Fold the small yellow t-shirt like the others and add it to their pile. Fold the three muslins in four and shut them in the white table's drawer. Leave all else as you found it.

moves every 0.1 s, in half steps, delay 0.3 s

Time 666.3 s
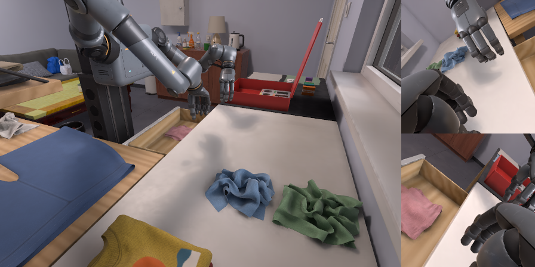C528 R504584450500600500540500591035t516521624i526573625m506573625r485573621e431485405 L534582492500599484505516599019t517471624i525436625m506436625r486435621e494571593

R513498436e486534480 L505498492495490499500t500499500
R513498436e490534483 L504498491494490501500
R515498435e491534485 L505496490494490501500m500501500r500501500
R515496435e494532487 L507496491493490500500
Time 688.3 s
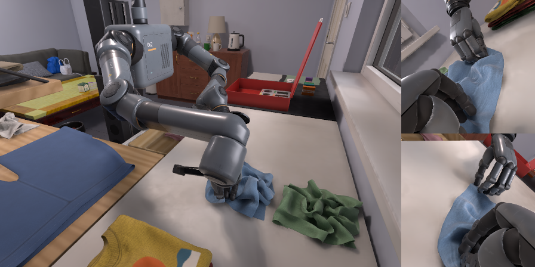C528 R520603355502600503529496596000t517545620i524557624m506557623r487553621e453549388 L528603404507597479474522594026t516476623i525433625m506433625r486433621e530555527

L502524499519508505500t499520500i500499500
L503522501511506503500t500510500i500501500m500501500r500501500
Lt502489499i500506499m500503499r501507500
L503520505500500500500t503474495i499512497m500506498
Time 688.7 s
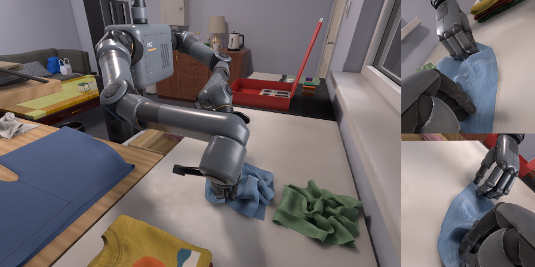C528 R520603355502600503529496596000t517545620i524557624m506557623r487553621e453549388 L528604403502600493479508598038t515485624i526431625m506431625r485430621e531547520

L504520502500500500500t504462490i499517495m500509497
Lr500503500
Lt501487497i500505499m500505499r500504500
Lt500504502i500500501m500502501r500505500
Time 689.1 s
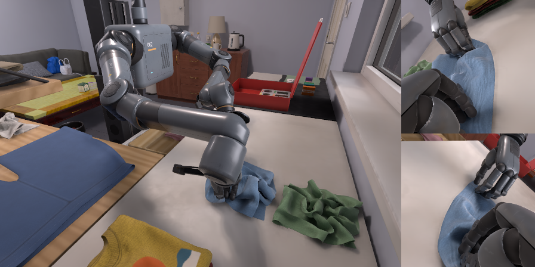C528 R520603355501600503529496596000t517545620i524557624m506557623r487553621e453549388 L528605405501600495480505598009t518466620i525443622m506437623r486437621e531547520

L500508500t500507504i500499502m500501502r500505500
Lt500507504r500505500
Lt500506503i500498502r500504500
Lt499507502m500501501r500504500
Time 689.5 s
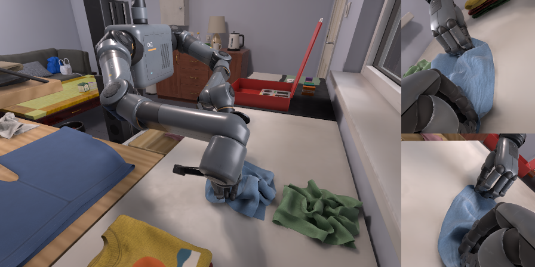C528 R520603355501600503529496596000t517545620i524557624m506557623r487553621e453549388 L528605404502600494480506598000t518459619i524446622m506441622r486442621e531547520

L500510500t499507502r500503500
Lt499507502
L500510500t500507502i500498501
L500508500m500500501
hold
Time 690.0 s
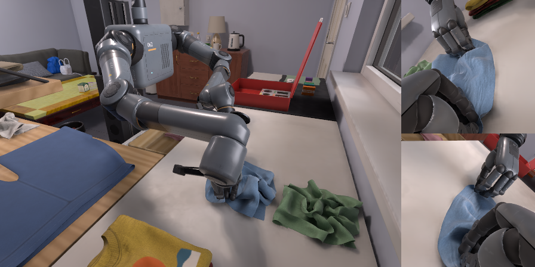C528 R520603355501600503529496596000t517545620i524557624m506557623r487553621e453549388 L528605404502600494480506598002t518462621i524445624m506443624r487447621e531547520

Lt499506502
Lr500501500
Li500499500m500499500r500499500
Lt499507502i500495501m500496501r500495500
L500508500t499510502i501491501m500492501r499489500
Lt499511502i501490500m500490500r499492499
Lt499511502m500491500r499491500
Lt500512502m500496500r499493500
Lt500512502
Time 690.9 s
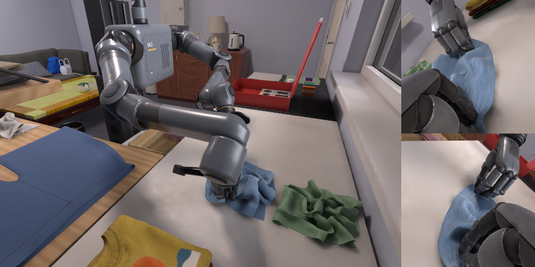C528 R520603355501600503529496596000t517545620i524557624m506557623r487553621e453549388 L528605404502600494480506598011t517465622i525437625m506438625r486440621e531547520

Lt499512502
L500508500t499503501r500503500
Lt500495499i500503499m500502499r500505500
Lt501488498i500506499m500504499
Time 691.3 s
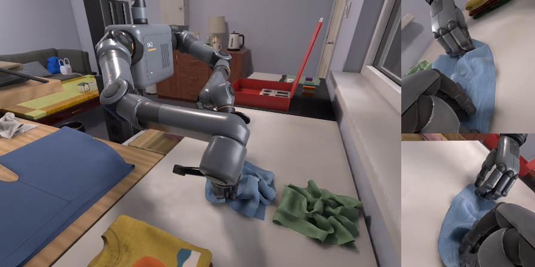C528 R520603355501600503529496596000t517545620i524557624m506557623r487553621e453549388 L528604404502600494480506598022t517471623i525432624m506432625r486432621e531547520

Lt502483495i499509498m500505498
Lt502480493i499510497m500506498r500501500
Lt502483493i499510497m500506498r500502500
L499502498t500493498i500505499m500504500r500503500
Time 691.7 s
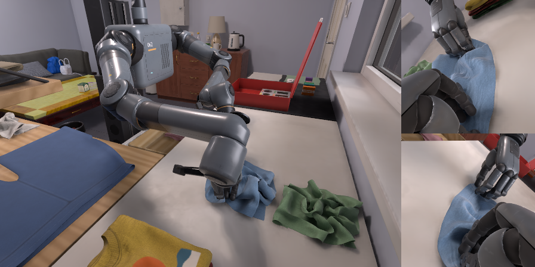C528 R520603355501600503529496596000t517545620i524557624m506557623r487553621e453549388 L528605404502600494480506598012t517464622i525436624m506435624r486437621e531547520

L499504498t500502501i500501500m500501500
L499506498t500505503i500501500m500499501r500503500
L500508500t500507503i500499501m500499501r500503500
Lt500507503i500498501m500498501
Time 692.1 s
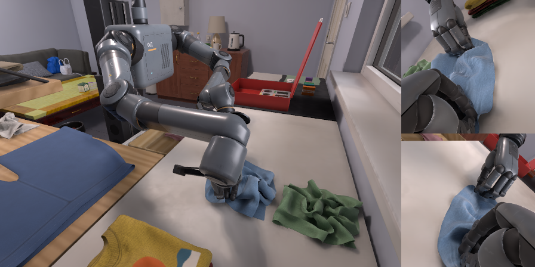C528 R520603355501600504529496596000t517545620i524557624m506557623r487553621e453549388 L528605404502600494480506598000t518452618i525442623m506440623r486440621e531547520

Lt500506502i500497501
Lt499506502m500499501
Lt499508502i500497501m500499501r500498500
Lt499509503i500496501m500498501r500497500
Lt500503502i500499501m500499501r500500501
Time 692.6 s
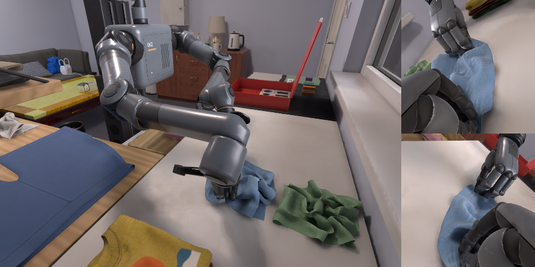C528 R520603355501600503529496596000t517545620i524557624m506557623r487553621e453549388 L528605404502600494480506598000t518457620i525442623m506439623r486442621e531547520

L502508499t500495499i500504499m500501500r500501500
Lt501489496i499508498m500504499
Lt502483493i499512496m500506498r500502500
Lt502486494
